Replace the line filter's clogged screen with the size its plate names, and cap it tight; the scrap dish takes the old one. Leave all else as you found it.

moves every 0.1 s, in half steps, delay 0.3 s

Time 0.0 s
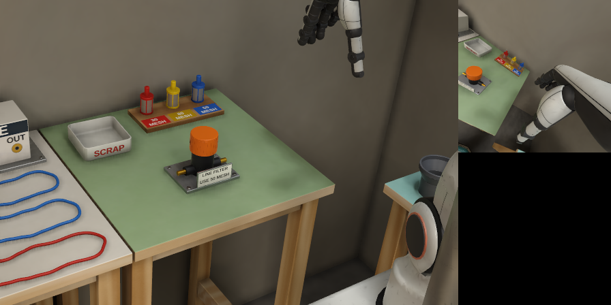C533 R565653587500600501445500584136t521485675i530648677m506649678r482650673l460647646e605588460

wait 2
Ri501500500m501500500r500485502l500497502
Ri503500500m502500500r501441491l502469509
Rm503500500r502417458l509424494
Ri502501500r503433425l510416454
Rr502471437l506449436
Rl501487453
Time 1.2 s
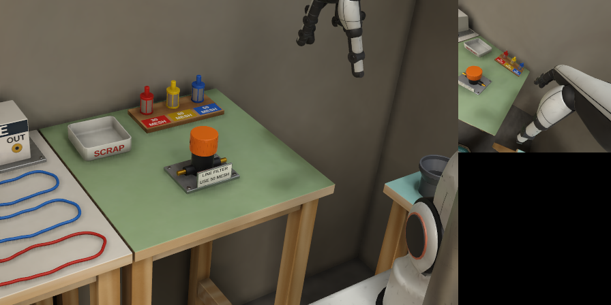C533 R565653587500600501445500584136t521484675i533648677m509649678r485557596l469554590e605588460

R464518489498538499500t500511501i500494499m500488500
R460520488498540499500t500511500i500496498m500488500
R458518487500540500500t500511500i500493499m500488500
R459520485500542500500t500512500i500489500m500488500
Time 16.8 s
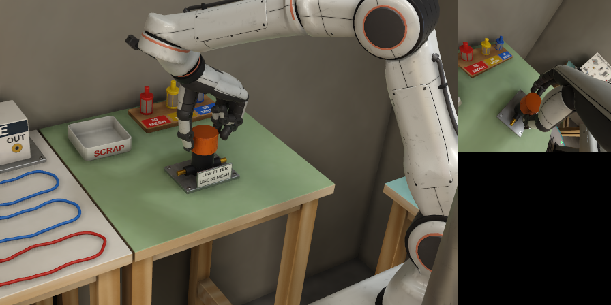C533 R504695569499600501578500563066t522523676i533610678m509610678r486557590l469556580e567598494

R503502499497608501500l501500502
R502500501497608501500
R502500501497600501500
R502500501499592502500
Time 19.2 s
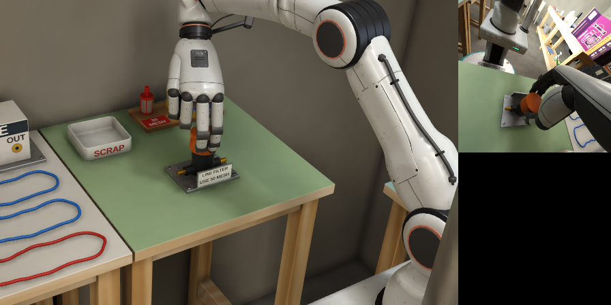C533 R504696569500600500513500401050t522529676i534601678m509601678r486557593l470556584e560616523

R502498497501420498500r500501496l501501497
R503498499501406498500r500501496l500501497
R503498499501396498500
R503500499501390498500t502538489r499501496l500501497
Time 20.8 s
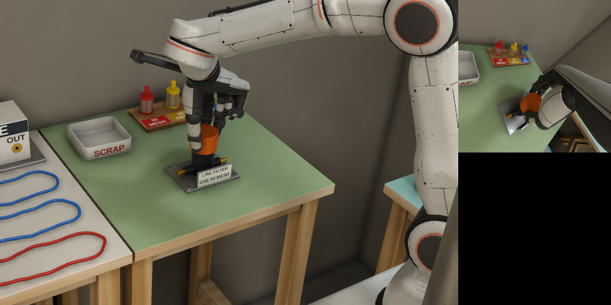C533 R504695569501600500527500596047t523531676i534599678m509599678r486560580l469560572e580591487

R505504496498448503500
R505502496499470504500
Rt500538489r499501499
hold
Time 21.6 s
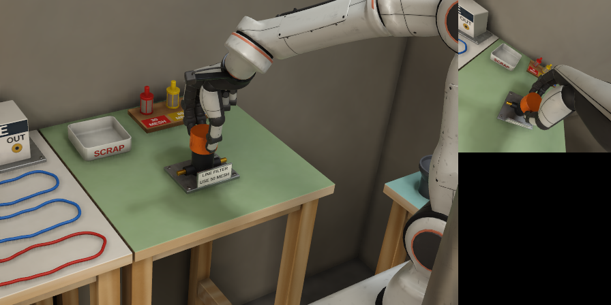C533 R504695569500600501457499590047t522531676i534600678m509600678r485561579l469560572e594588480

R504502498497506501500t500508499i499496499m500496499
R504502498497510501500t500499500i500501500m500501500
R504500498497516501500t500499500i500501500m500501500
R504500498500528500500t500498500i500501500m500501500
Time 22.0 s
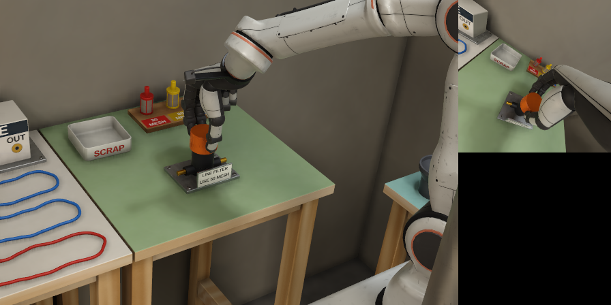C533 R504695569500600501458499591047t522531676i534600678m509600678r485561579l469560572e594588480

R504502498500544500500t500498500i500502500m500501500
R501502498500568500500t500495500i499505500m500506500r500499502l500499502
R500500500498588499500t500494500i499508500m500509500r500498506l501497504
R500498500499598497500t500496500i499506500m500507499r500498505l501497508
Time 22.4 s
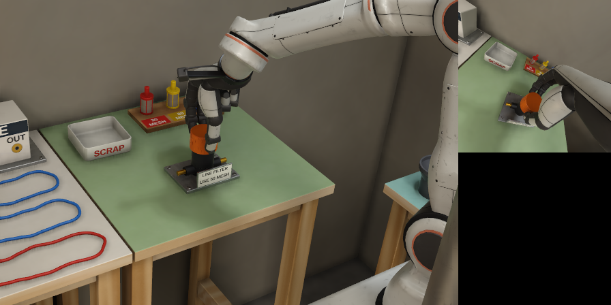C533 R504695569500600500470500595052t522529677i535603678m509602678r485561579l469560572e593588481

R500500500499600497500i500502500m500502500r500498508l501499504
R500500500499600497500m500499500r500499507l500500502
R500500500499600497500i500499500r500499507l501500502
R500500500499606497500r500500503
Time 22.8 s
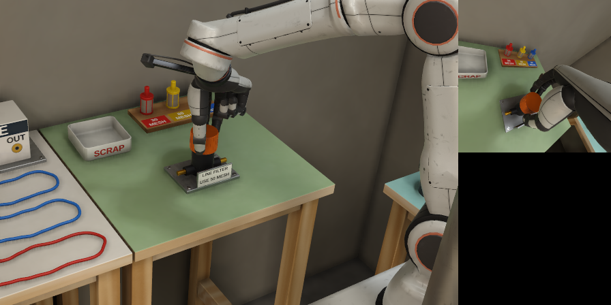C533 R504695569499600500529500596066t522523677i534610678m509611678r486559585l469557577e581591486

R500502500498608499500r500500502l501500502
R500502500498608499500l500500502
R503502499497608498500l500500502
R503502499497608501500l500500502
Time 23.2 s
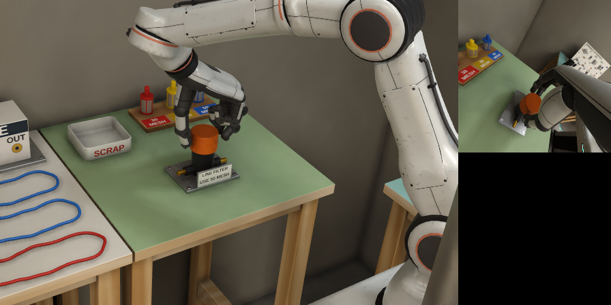C533 R504695569499600501588500548066t522523677i534610678m509610678r486557593l469557581e563600497

R502502501499610502500
R502500501498602503500l501499501
R502500501496590502500l501499501
R504498501498584503500l501499501
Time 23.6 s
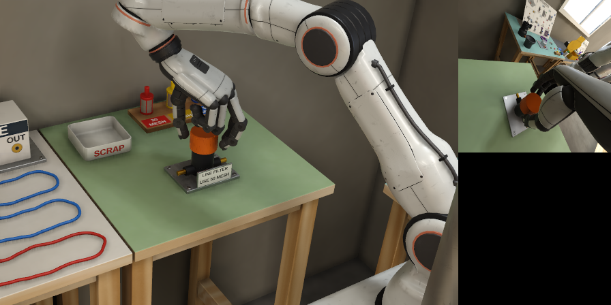C533 R504695569501600502595500469066t522523677i534610678m509610678r486557593l469556583e552614512

R504498501499580502500
R503496499499576504500
R502498501499572504500
R502496501499546504500
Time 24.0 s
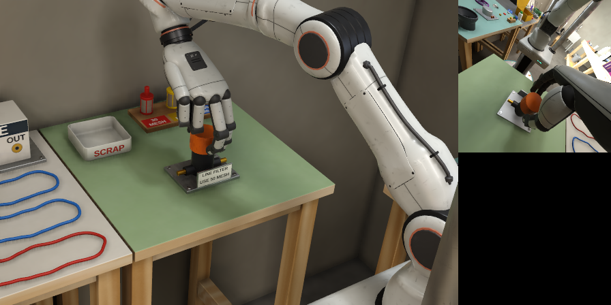C533 R504696569501600501551500414066t522523677i534610678m509610678r486557594l470555584e554620522

hold
hold
hold
R503498499501498503500t499503500i500497500m500497500
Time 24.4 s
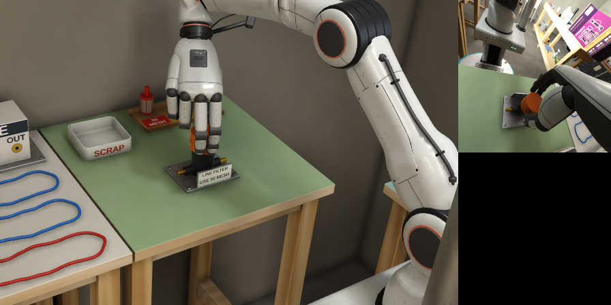C533 R504696569502600500505500400066t522523677i534610678m509610678r486557594l470555584e561616523

R503498499500496500500t499505500i500495500m500495500
R503498499500494500500t500505500i500495500m500494500
R503500499500494500500t500504500i500495500m500494500
R501498498500494500500t500504500i500495500m500494500
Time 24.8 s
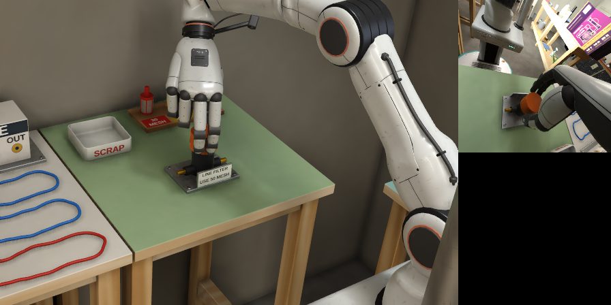C533 R504695569500600500505500400064t522523677i534609678m509609678r486557594l470555584e562615523

R501498498500494500500t500504500i500495500m500494500
R503498499500494500500t500499500i500499500m500500499
R503498499500492500500t500514497i499493498m500493497r500500498l500500499
R502498501500478500500t502528493i498487497m499486495r500500496l501500496
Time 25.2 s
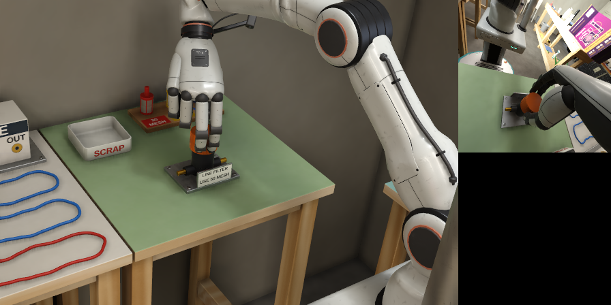C533 R504695569500600500509500400053t521528677i534602678m509602678r486557594l470555584e561616523

R501498498500462500500t503539489i498481495m499481494r500500496l501501496
R501498498500444500500r500500496l501501496
R501498498500430500500t502538489i498481495m500481493r500500496l501501496
R501498498500418500500r500501496
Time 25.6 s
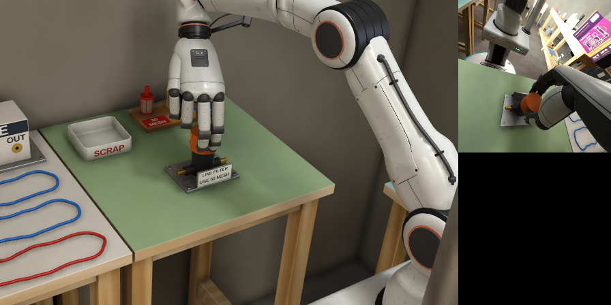C533 R504695569500600500519500402049t522530676i533600678m509601678r486557592l470555583e559617523

R501498498501406498500r500501496l500501497
R501498498501394498500r500501496l500501497
R502498497501390498500
R504498498501388498500m499481494r500501497l500501497
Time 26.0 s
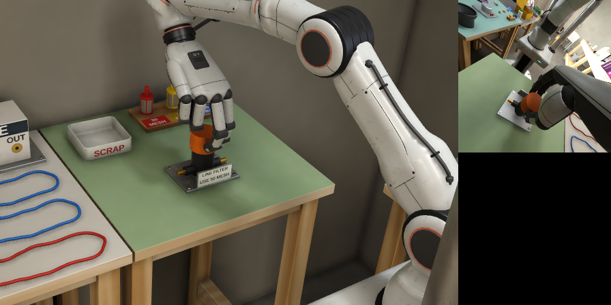C533 R504695569499600499563500423048t522531676i534600678m509601678r486557586l470557577e553619521

R504500498501388498500
R504500498502392501500r499502498l500501498
R504500498502394501500
R504500498502396501500
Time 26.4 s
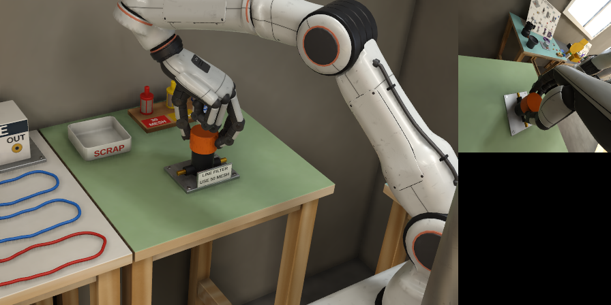C533 R504695569500600499600500493048t522531676i534600678m509600677r486558582l469558574e553611508

R504500498500398500500r500502499
R505500496500400500500
R505502496501402503500
R505502496501402503500
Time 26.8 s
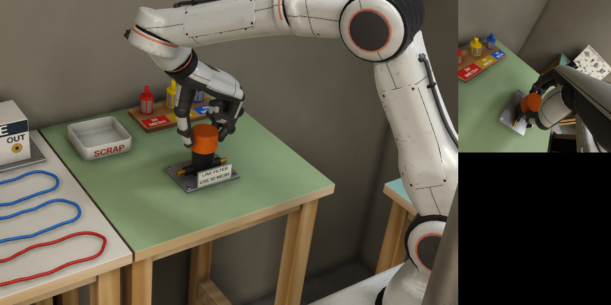C533 R504695569500600500574500568048t522531676i534599677m509600677r486560580l469559572e567597494

R505502496501414503500
R507502497499432504500
R507502497498442503500
R505502496499446502500
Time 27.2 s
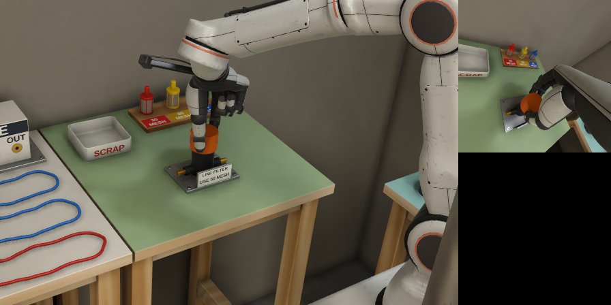C533 R503695569501600500508500600048t522531676i534599677m509600678r486561580l469559572e585590485

R507502497499462502500
R506502499499484502500
hold
R506502499499500502500
